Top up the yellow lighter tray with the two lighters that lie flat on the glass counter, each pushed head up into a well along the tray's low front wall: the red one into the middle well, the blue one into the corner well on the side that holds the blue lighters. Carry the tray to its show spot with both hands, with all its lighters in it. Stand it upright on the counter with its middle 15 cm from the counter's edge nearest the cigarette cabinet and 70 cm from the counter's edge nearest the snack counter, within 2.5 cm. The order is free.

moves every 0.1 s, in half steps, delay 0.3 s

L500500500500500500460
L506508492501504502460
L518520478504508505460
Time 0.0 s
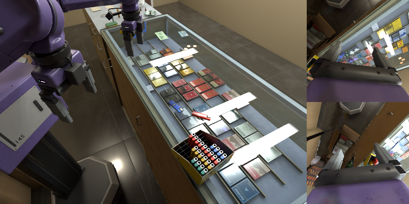C548 R450581324500600500535500594094e390556274 L478601422500600500535500594094e404544383

L535538458507516508483e526506502
L553554440510522514500e544514499
L567568425511528515500
L573574417514530517500e571530493
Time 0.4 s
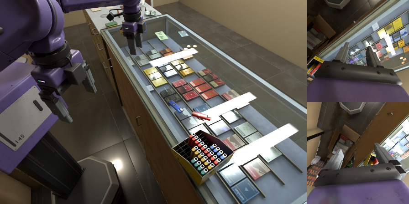C548 R450581324500600500535500594094e390556274 L480602421499600501537500593045e405545383

L574578414514532517500e577534499
L574580414514532517500e580536509
L574578414514532517500e587548504
L576578414514532517500
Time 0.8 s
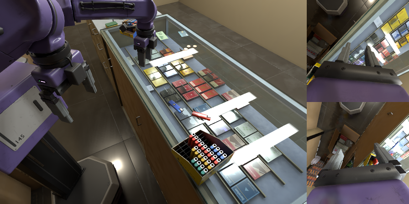C548 R451581324500600500535500594094e390556274 L489612410491599508550498587045e413547382

L576578414514534517500
L576578414514534519500
L575576416514532517500
L572572421512530517500
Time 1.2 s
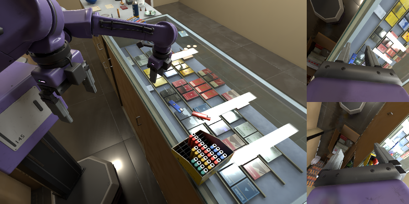C548 R450581324500600500535500594094e390556275 L501624397483597518564497577045e426554383

L562564430510526514500
L551554442508522512500
L536538460506516506500
hold
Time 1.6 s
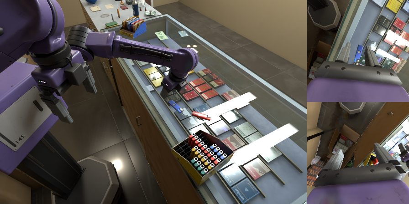C548 R451581324500600500535500594094e390556275 L512636384478593528577499564045e440569380

L510508491
hold
hold
hold
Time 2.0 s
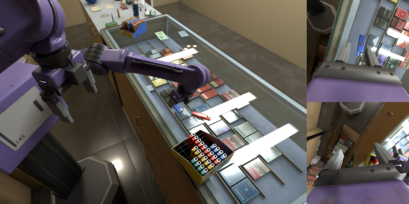C548 R451581324500600500535500594094e390556275 L518642377476591533582500558045e450585381

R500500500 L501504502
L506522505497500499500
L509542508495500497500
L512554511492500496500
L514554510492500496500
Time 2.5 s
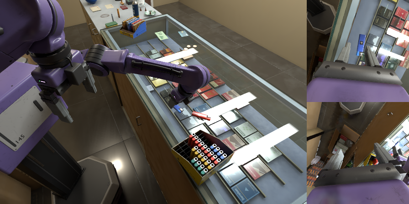C548 R451581324500600500535500594094e390556275 L518642377477591533582500557045e450586381

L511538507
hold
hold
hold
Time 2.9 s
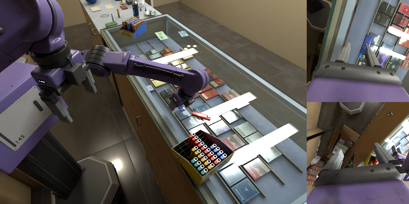C548 R450581324500600500535500594094e390556275 L520649379478593530582500558045e451587381

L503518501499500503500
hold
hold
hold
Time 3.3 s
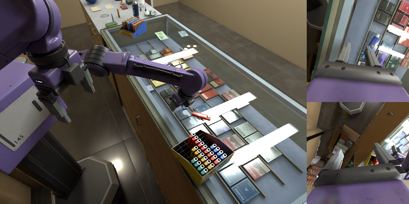C548 R450581324500600500535500594094e390556274 L520649379480593530582499557044e451587381

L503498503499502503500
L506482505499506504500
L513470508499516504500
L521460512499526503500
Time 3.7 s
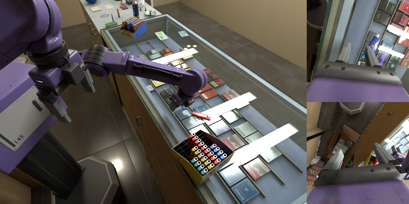C548 R450581324500600500535500594094e390557275 L520649379481593530582498557044e451587381

L524466516500536500500
L524476518500540500500
L526486517500540500500
L528494514500538500500
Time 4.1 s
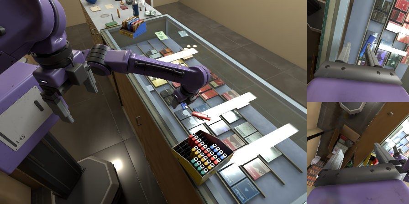C548 R451581324500600500535500594094e390557275 L523646380482593531586500550045e451587382

L524496511500532500500
L519496509500526500500
L511496507
hold
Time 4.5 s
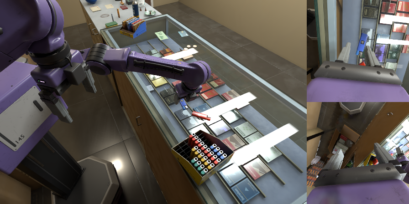C548 R450581324500600500535500594094e390556275 L527643383488593534595500531045e451587383

hold
hold
hold
hold
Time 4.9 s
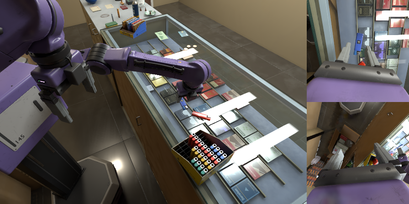C548 R450581324500600500535500594094e390556275 L528643384492593535597501522045e452587384

L500518500
L501538502
L501552502
L503550501499498498500
L503536501
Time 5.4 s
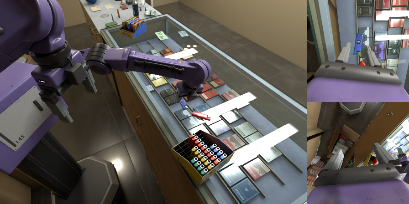C548 R450581324500600500535500594094e390556275 L529643384492593535597500522045e451587384

hold
hold
L500500500500500500500
hold
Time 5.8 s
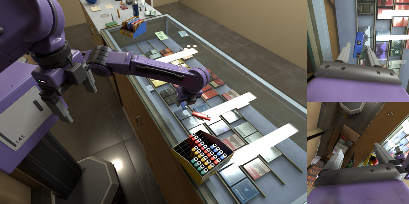C548 R451581324500600500535500594094e390556275 L529651384492593535597500523045e452589383

hold
hold
L498500501500500500460
L498500501500500500460
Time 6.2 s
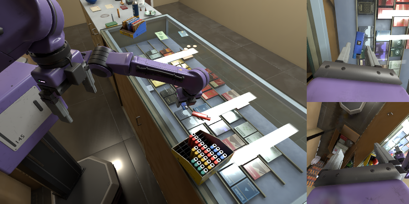C548 R450581324500600500535500594094e390556275 L529651384492593535597500523045e452589383

L498500501500500500473
hold
L498496501
L490484503e488480489
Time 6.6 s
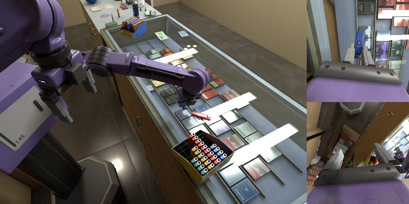C548 R450581324500600500535500594094e390556275 L529652384492593535597500523023e452589383

L481474508
L478488509
L479508507
L487520504
L494516502500500500515
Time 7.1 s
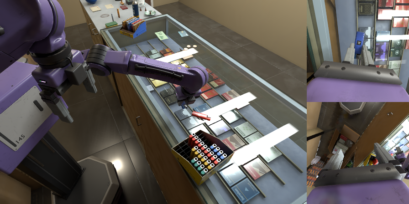C548 R451581324500600500535500594094e390556275 L527649385492593535597500523023e451587382

hold
L500502500
hold
L500498500503500501500
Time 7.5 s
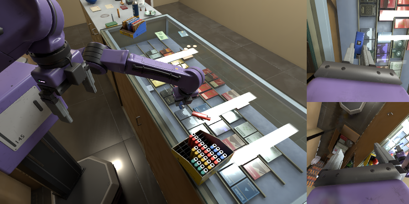C548 R451581324500600500535500594094e390556275 L525651385492593535597500523037e449583380

L500496500509500501500
L500494500518500505500
L500494500525500505500
L499498498525500507500
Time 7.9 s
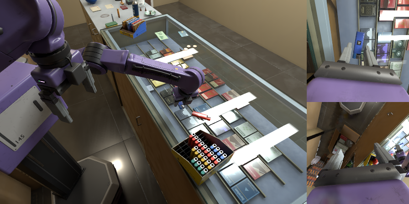C548 R450581324500600500535500594094e390556275 L525651385492593535597500523038e449584380

L500500500520500504500
hold
hold
hold
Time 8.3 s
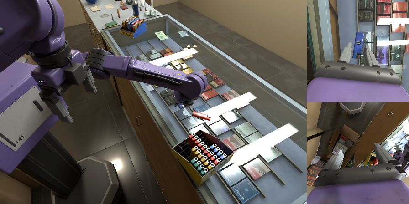C548 R450581324500600500535500594094e390556275 L525651385489588546597500523038e450588379

hold
hold
L500500500500500500462
hold
hold
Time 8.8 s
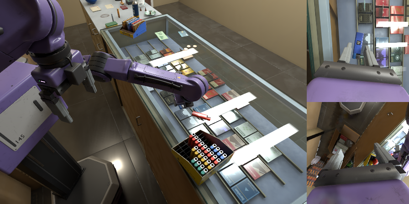C548 R450581324500600500535500594094e390556275 L525651385489587549597500523038e451591379

L498500501
L497496499
L499476496496500499500
L500454494491498499500
L502448485479496494500
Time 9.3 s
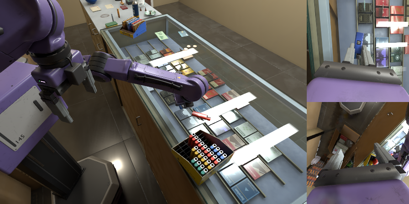C548 R450581324500600500535500594094e390556275 L525651386489586549597500523023e451591379

L501458477467494489500
L503474468457492484500
L503486461453492483500
L503490461452490481500
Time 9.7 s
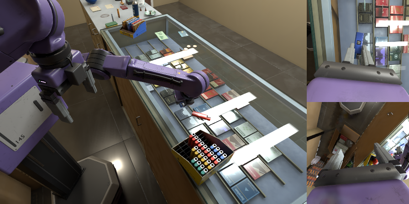C548 R451581324500600500535500594094e390556275 L525646385489588545597500524023e450588380

L505492461451490484500
L505492461450490482500
L505492461450492482500e475448522
L503490461450492482500
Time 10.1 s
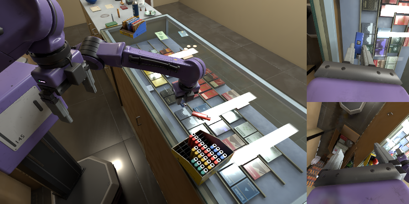C548 R450581324500600500535500594094e390556275 L526643379495597524596498528023e447578382

L503490461450490482500
L505488461451490484500
L505488461451490484500
L505486463451490484500
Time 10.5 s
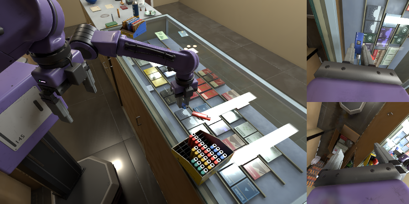C548 R451581324500600500535500594094e390556275 L526642373504600497594497534023e443569385

L505486463450490482500
L503484463450490482500
L503484463452492481500
L504482465452492481500
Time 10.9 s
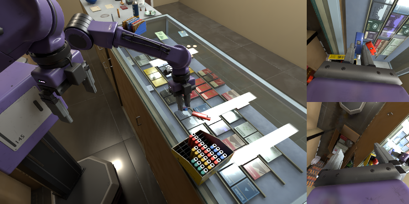C548 R450581324500600500535500594094e390556275 L527640367514595472592498539023e440563391

L506482465452492481500e498488568
L504482465451490484500
L504482465451490484500
L504482467451490484500
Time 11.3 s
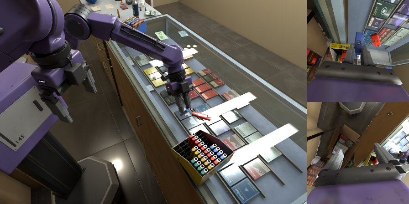C548 R450581324500600500535500594094e390556275 L528638362524583450590500544023e438559400

L504480467450490482500
L503480468450492482500
L503480468450492482500
L506482467453492483500e527566592
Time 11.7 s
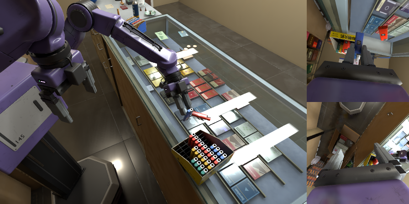C548 R450581324500600500535500594094e390556274 L529635356534565432588504548023e439559412

L512486463458492486500
L519496459469494489500
L524504457481496493500
L519506467
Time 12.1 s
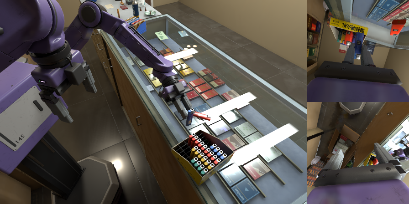C548 R450581324500600500535500594094e390556274 L529632351542541419586509550023e442566428

hold
hold
hold
hold
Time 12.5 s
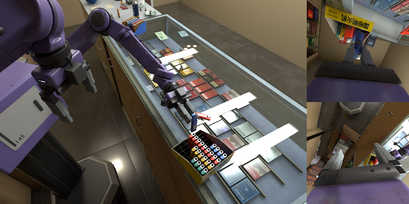C548 R451581324500600500535500594094e390556274 L532632345546528416585512551023e447574432

L500500500
L502500499
L506500498
L510502499499502498500
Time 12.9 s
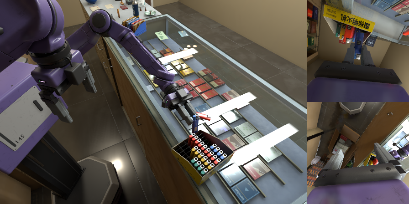C548 R450581324500600500535500594094e390556274 L533632344546528416585512551023e447575431

L512502498499504498500
L513504500
L512506498500504500500
L515506500
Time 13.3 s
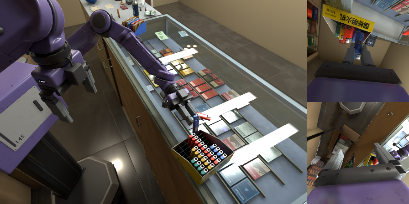C548 R450581324500600500535500594094e390556274 L533632344546528416585512551023e448575431

L514506498
L513508500
L509510501
L506510505
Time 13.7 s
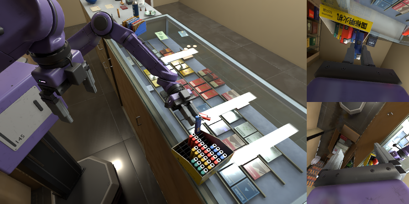C548 R451581324500600500535500594094e390556274 L535633343545527415586512549023e449576429

L502512506
L500510506
L499510504504500501500
L501508502509498501500
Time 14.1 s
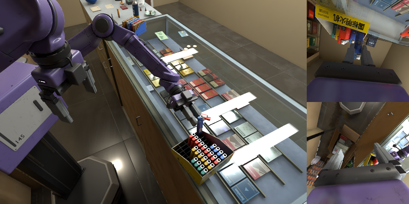C548 R451581324500600500535500594094e390556274 L537635344544527415586512549023e450578428

L501508496517498501500
L501506491523498501500
L500506487526498502500
L500506487528498502500
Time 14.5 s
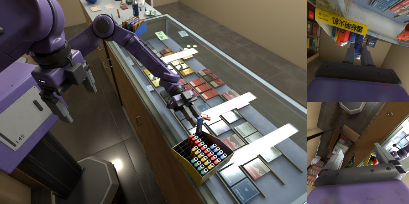C548 R451581324500600500535500594094e390556274 L537636344544529415586511549023e450578428

L500506487528498502500
L501508489526498502500
L501510491521500502500
L500512494
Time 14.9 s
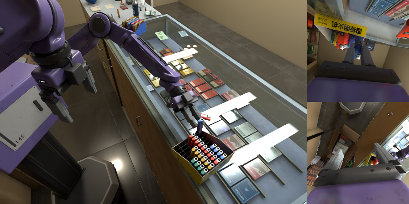C548 R450581324500600500535500594094e390556275 L537638343545539420586506551023e449573422

L499512496506500500500
L499514498
L500512500
L500508500
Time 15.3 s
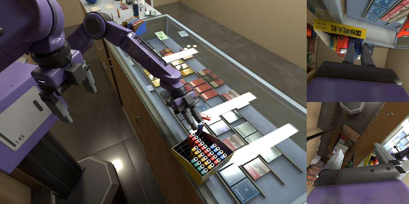C548 R450581324500600500535500594094e390556275 L538639341545549425586500552023e448569414

hold
hold
hold
hold
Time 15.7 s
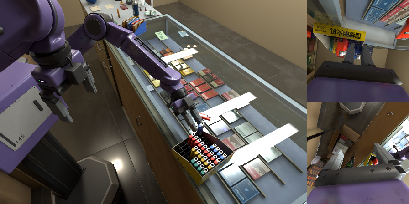C548 R451581324500600500535500594094e390556274 L538641341545550426586500552023e448570414

L500502500501500502512
hold
hold
L500500500500500500500
L495494506
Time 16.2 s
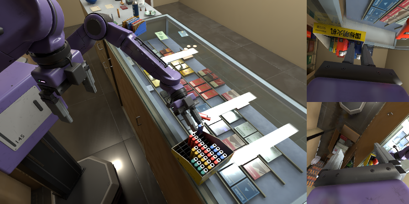C548 R450581324500600500535500594094e390556274 L538641341545550426586500552034e448570414

L488482521
L484474536503496503500
L488474548510490512500
L497482551517482520500
